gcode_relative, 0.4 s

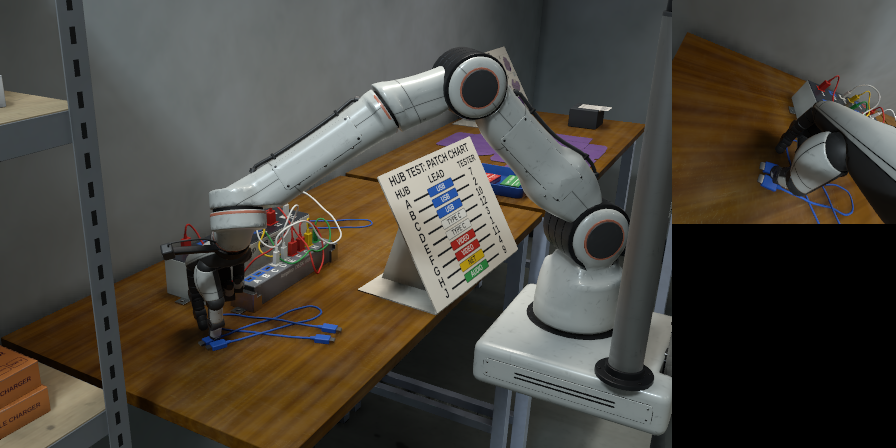R 618 371 908, -2 1 -100, 84 -54 -2, 10, tips 21 44 176, 30 89 178, 2 62 106, -14 57 94, -30 55 84. Base. Camera -199 1270 1560, 49 -80 -36, -85 -52 1

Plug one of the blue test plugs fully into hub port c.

G91 G1 X-7.0 Y1.9 Z-1.8 A0.0 B0.0 C0.0 S11.4
